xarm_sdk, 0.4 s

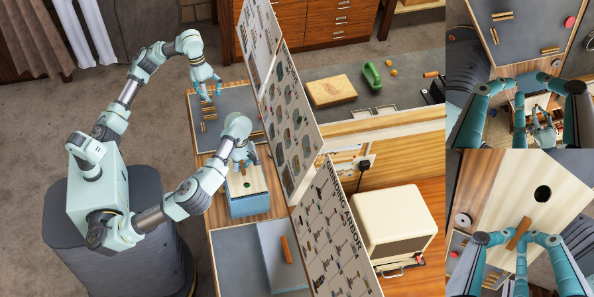R 546 -11 167, 1 1 -100, -100 -2 -1, 7, tips 0 -16 145, 5 8 142, -5 8 142. L 478 299 230, 15 -34 -93, 93 38 1, 34, tips 0 40 146, 15 -9 146, -15 -9 147. Base. Camera 414 -936 1527, 5 60 -80, 98 -16 -7
right.set_servo_cartesian([545.7, -11.0, 167.0, -179.5, 0.5, -88.6])
right.set_gripper_position(44)
right.move_thumb(0.0, -16.2, 145.3)
right.move_index(5.5, 7.7, 142.2)
right.move_middle(-5.2, 7.8, 142.0)
left.set_servo_cartesian([477.8, 299.3, 229.5, 179.6, 21.7, 112.0])
left.set_gripper_position(206)
left.move_thumb(0.0, 39.9, 146.4)
left.move_index(15.4, -9.1, 146.3)
left.move_middle(-15.3, -9.1, 146.7)
base.move(0.0, 0.0, 0.0)

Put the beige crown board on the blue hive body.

right.set_servo_cartesian([546.2, -11.7, 160.7, -178.9, 0.7, -88.7])
right.set_gripper_position(66)
right.move_thumb(0.0, 7.7, 131.3)
right.move_index(-14.6, -8.3, 124.9)
right.move_middle(14.2, -8.3, 125.5)
left.set_servo_cartesian([477.8, 299.3, 229.5, 179.5, 21.6, 112.0])
left.set_gripper_position(205)
left.move_thumb(0.0, 40.5, 146.4)
left.move_index(15.6, -9.0, 146.3)
left.move_middle(-15.5, -9.2, 146.7)
